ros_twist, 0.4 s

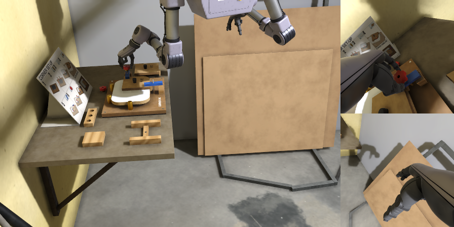R 384 -324 207, 0 -1 -100, 100 8 0, 96, tips 15 -12 123, 26 105 124, 5 106 126, -11 40 66, -27 38 59. L 395 376 106, 0 0 -100, -35 -94 0, 20, tips 14 -23 124, 22 -69 126, 5 -45 63, -12 -43 55, -28 -40 51. Base. Camera -1470 836 876, 81 -31 -50, -38 -92 -5

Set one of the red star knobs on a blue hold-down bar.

right_twist: {linear: {x: 0.000, y: 0.000, z: 0.000}, angular: {x: 0.00, y: 0.00, z: 0.00}}
right_gripper: {position: 0.096}
right_thumb: {thumb_x: 0.000, thumb_y: 0.000, thumb_z: 0.000}
right_index: {index_x: 0.000, index_y: 0.000, index_z: 0.000}
right_middle: {middle_x: 0.000, middle_y: 0.000, middle_z: 0.000}
right_ring: {ring_x: 0.000, ring_y: 0.000, ring_z: 0.000}
right_little: {little_x: 0.000, little_y: 0.000, little_z: 0.000}
left_twist: {linear: {x: 0.000, y: 0.001, z: -0.022}, angular: {x: 0.00, y: 0.00, z: 0.00}}
left_gripper: {position: 0.004}
left_thumb: {thumb_x: 0.000, thumb_y: 0.000, thumb_z: 0.000}
left_index: {index_x: 0.000, index_y: 0.000, index_z: 0.000}
left_middle: {middle_x: 0.000, middle_y: 0.000, middle_z: 0.000}
left_ring: {ring_x: 0.000, ring_y: 0.000, ring_z: 0.000}
left_little: {little_x: 0.000, little_y: 0.000, little_z: 0.000}
cmd_vel: {linear: {x: 0.000, y: 0.000}, angular: {z: 0.000}}
